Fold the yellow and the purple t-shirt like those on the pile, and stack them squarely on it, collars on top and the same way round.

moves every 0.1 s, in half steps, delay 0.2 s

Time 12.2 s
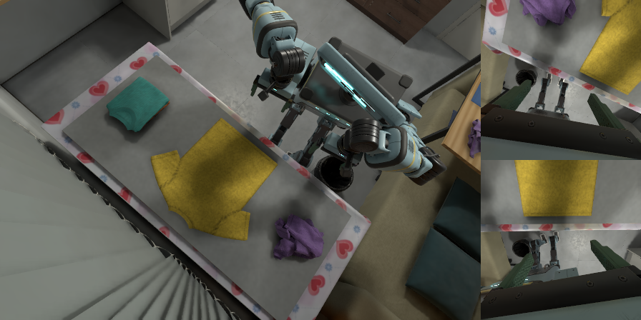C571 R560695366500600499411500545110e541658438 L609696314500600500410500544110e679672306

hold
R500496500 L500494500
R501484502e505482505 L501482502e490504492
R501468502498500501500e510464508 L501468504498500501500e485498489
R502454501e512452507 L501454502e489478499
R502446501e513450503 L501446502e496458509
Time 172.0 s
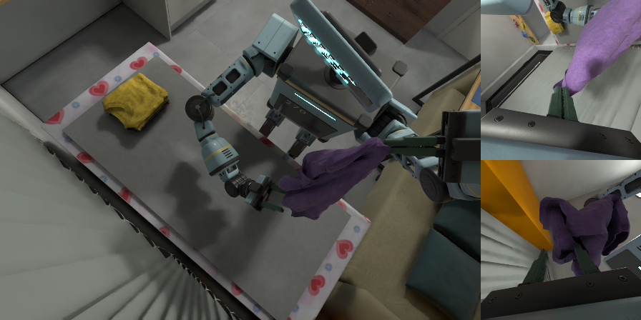C571 R571689277561429464551501586050e501716363 L584594288417554514514544412002e659636285

hold
hold
hold
hold
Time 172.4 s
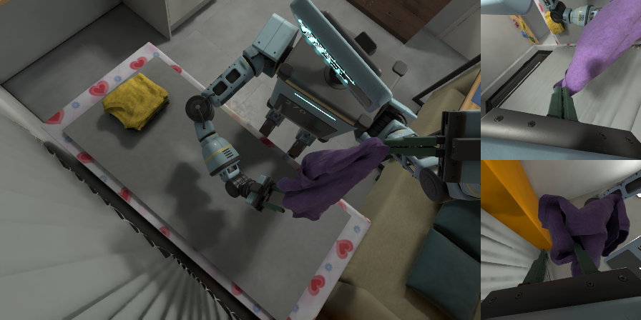C571 R571688277561429464551501586050e501716363 L584594288417554514514544412002e659636285

hold
hold
hold
hold
hold
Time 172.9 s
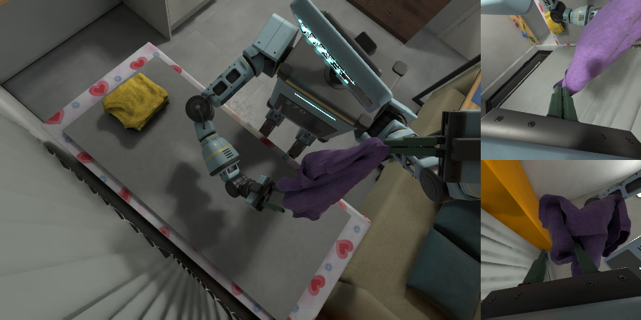C571 R571688277561429464551501586050e501716363 L584594288417554514514544412002e659636285

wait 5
R503496497
R505492495
R507488494
R507490494
R505494497
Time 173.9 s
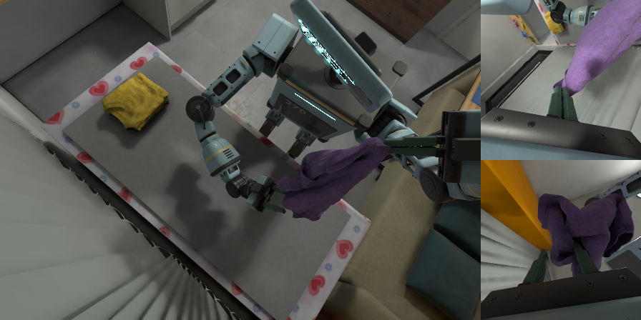C571 R572687276561429464551501586050e502716363 L584594288417554514514544412002e659636285

hold
hold
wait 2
R500500500500500500460
R500500500500500500460
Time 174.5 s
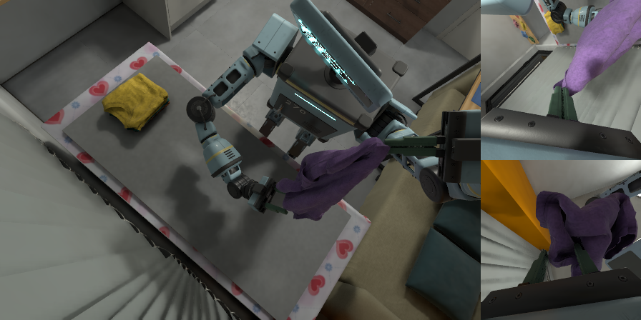C571 R573686276561429464551501586050e502715362 L584594288417554514514544411002e659636285

R500500500500500500460
R500500500500500500490
R500500500500500500493
R500500500500500500492
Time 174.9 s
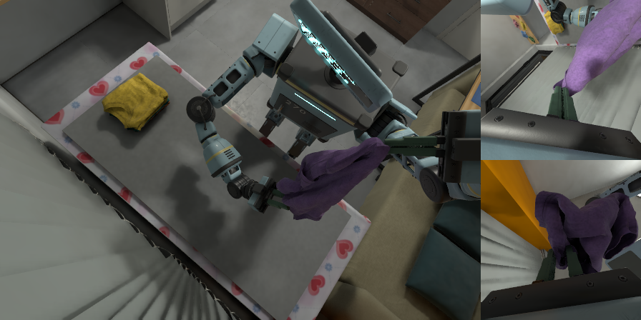C571 R573686276561429464551501586013e502715362 L584594288417554514514544412002e659636285

R500500500500500500491
R500500500500500500491
R500500500500500500491
hold
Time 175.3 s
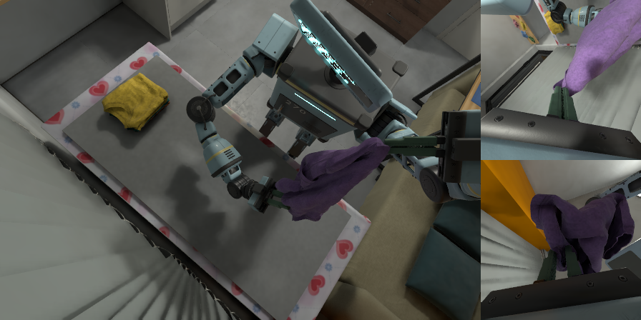C571 R573686276561429464551501586018e502715362 L584594288417554514514544412002e659636285

R500500500500500500494
hold
hold
hold
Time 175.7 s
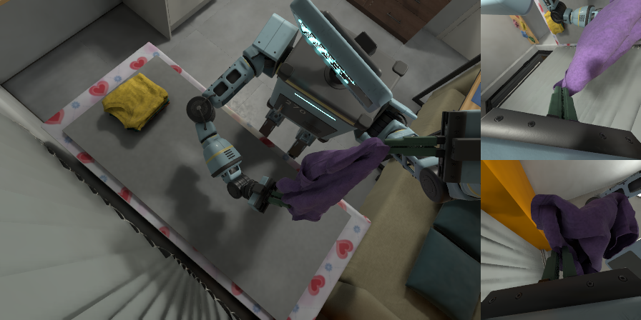C571 R573686276561429464551501586004e502715362 L584594288417554514514544412002e659636285

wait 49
R496498501508502498500 L495502489502498501500
R495496503515504494500 L487504474506492500500
R492496508520508491500 L477508458512488499500
R490496511526510487500e478518535 L470510450514484498500
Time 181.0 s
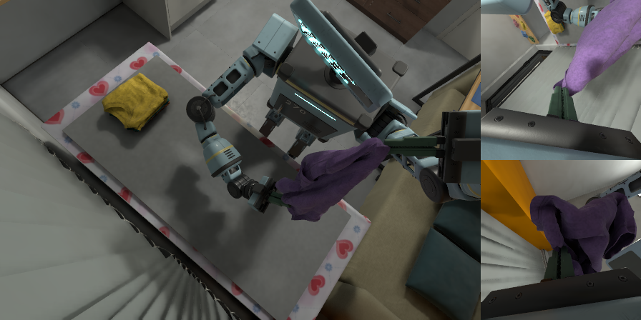C571 R572686276560430462552498586003e502715363 L583595288416553514514545412002e659636285

R490494511529510486500 L468512448515482500500
R492494510529510486500 L470512450515482500500
R490494511529510486500 L472514449516482500500
R490494509529510486500 L473516451516482500500
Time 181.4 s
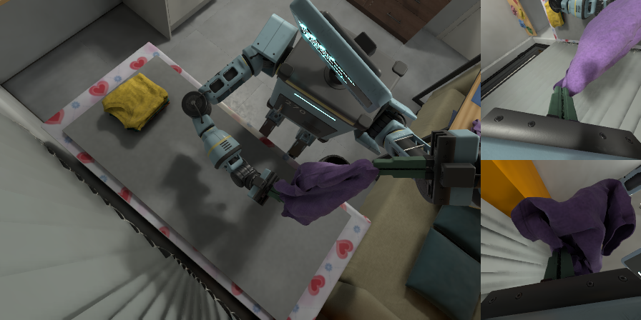C571 R571685278551433446556479580003e497719369 L578597278416553510524553419002e656637285

R489494507529510486500 L473518453516482500500e490500501
R489496507529510486500 L474518457516482498500e488498503
R489494505529510486500 L479516460514484498500
R488492503527508483500 L479518466515486500500
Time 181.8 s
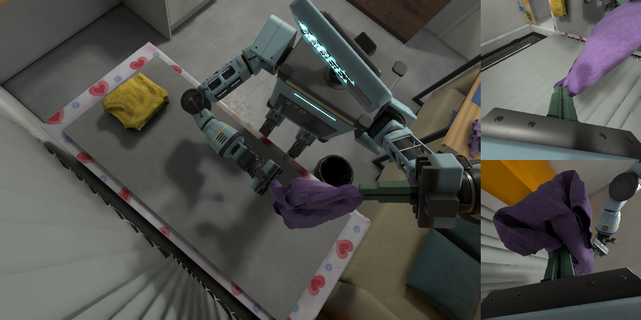C571 R569684280540442429558456569003e497727376 L572601267415553505534562430002e652637285

R490498501526508481500 L478524464514486498500
R487494499526508479500 L479524466512486499500
R488492501525508477500 L479524468510488499500
R488494503525510475500 L480526470510488499500
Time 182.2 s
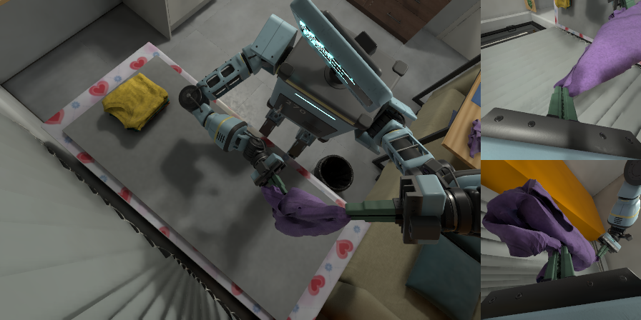C571 R567682281529453417555437555003e494723377 L567605259415553501542569441002e649638285

R490494503525510475500e497470482 L480526472510488499500
R492492502523508477500 L480528472510488499500
R492492502523508477500 L482530472510488499500
R492492502523508477500 L483528475510488499500
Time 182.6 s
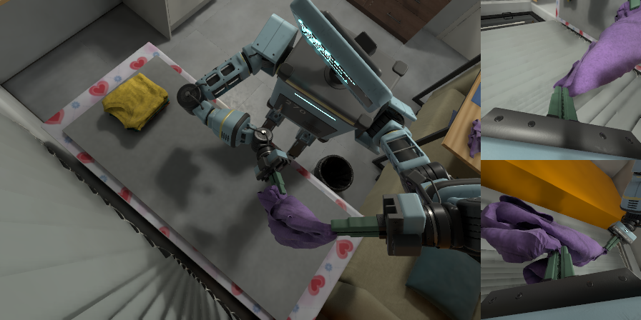C571 R564681281516465408545420539003e493717374 L563610253416554498548573451002e647641284

R490490503523508476500 L483530475510488499500
R491490504523508476500 L483532475512488499500
R493490504523508477500 L486534477512488499500
R492490502525508477500 L486536479510488499500
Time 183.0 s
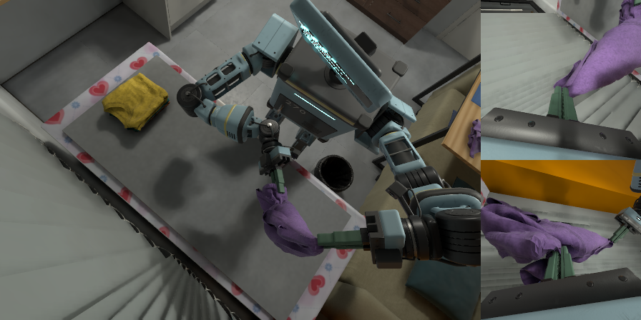C571 R562679282506479402532408522003e494712370 L559617247416555494552576461002e645644282

R492488502525508477500e509468477 L489534480511488501500e509518485
R493488504523508477500e510468477 L491534480510488499500
R493488506521510476500e511472479 L491536482512488499500
R493488506520508474500e515478479 L490538484512490499500
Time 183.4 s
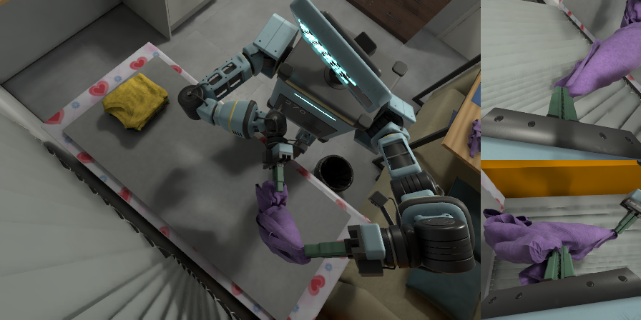C571 R561677283498496400516401503003e496707366 L556624243417556492555578472002e645648279

R493486504522508474500 L489540482510488499500
R492486502522508474500 L491542482510488499500
R495484503520508474500 L494542483512488499500
R495484505520508474500 L494544485512488499500
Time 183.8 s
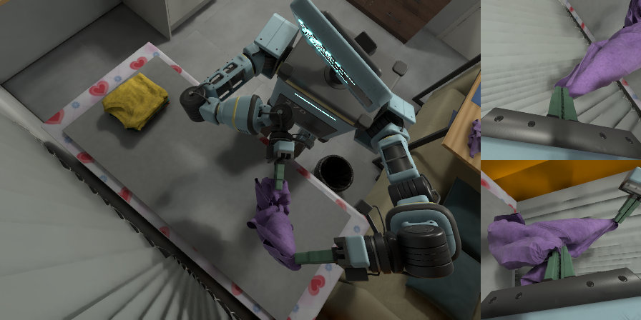C571 R559674284493513401497401487003e499702361 L554633239419557489558580484002e646653276

R493482506521508476500 L492548486510488499500
R493480504521508476500 L494548485510488499500
R495480503520508474500 L494550485512488499500
R497480505520508474500 L495550487513488501500
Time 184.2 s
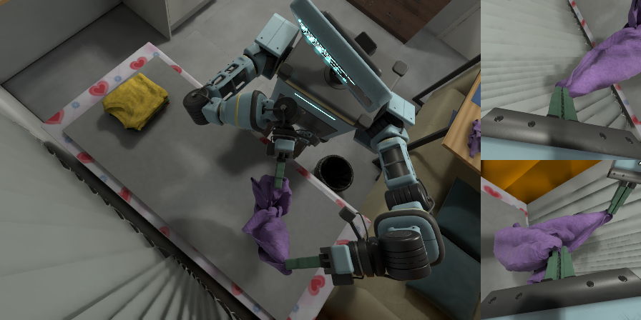C571 R558671285491530405477406473003e502697357 L552642235420558487559580496002e648658273

R495478505520508474500 L495552489512488499500
R495478505518508475500e508466492 L497550490510490499500e514522490
R497482503515506479500e500462500 L496542493508492500500
R497488503511504487500e499470502 L498530494506492500500
